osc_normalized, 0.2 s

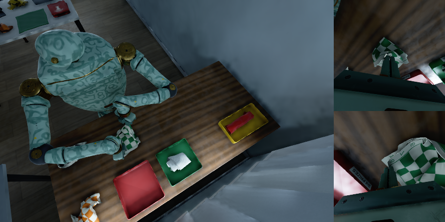R 491 -43 51, 3 3 -100, -96 27 -3, 2. L 363 64 127, 10 -15 -98, 85 53 1, 2. Base. Camera 763 118 1005, -37 21 -91, 50 87 0

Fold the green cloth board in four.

[-0.010, -0.044, 0.179, 0.033, -0.020, 0.063, 0.94, 0.065, 0.062, 0.140, -0.009, -0.049, -0.128, 0.94, 0.000, 0.000, 0.000]
